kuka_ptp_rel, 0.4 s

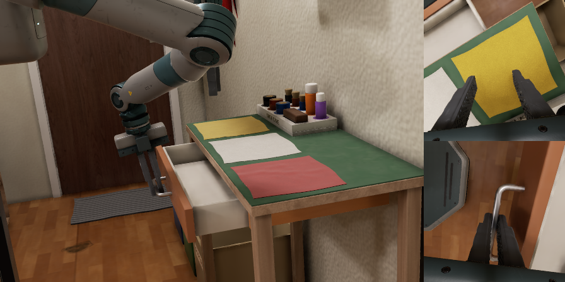R joints 69 6 -127 117 -137 74 38, 345 3 706, 15 0 -99, 99 2 15, 10. L joints 84 44 -99 108 82 -78 44, 571 232 907, 0 0 -100, 36 93 0, 60. Torso joints 764. Base. Camera 269 -1246 1176, 18 95 -27, 97 -21 -9

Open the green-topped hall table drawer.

R: PTP_REL {A1 -2.43, A2 -0.93, A3 -0.54, A4 2.68, A5 -2.33, A6 3.66, A7 3.34}
R: GRIP(0.4)
